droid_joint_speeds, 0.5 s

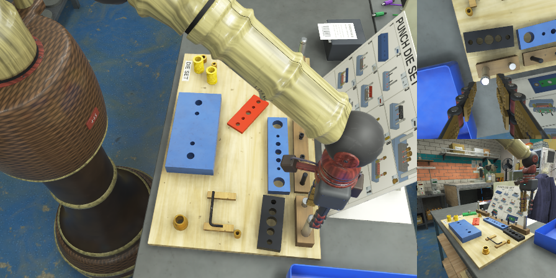R joints 10 59 10 54 0 56 -10, 811 -140 1035, 0 0 -100, 0 100 0, 36. Torso joints 425. Base. Camera 713 -472 1774, -19 51 -84, 96 28 -5

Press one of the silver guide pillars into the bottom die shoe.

[0.01, 0.11, 0.03, -0.05, 0.00, -0.09, -0.01, 0.73, 0.000, 0.000, 0.000, 0.000]
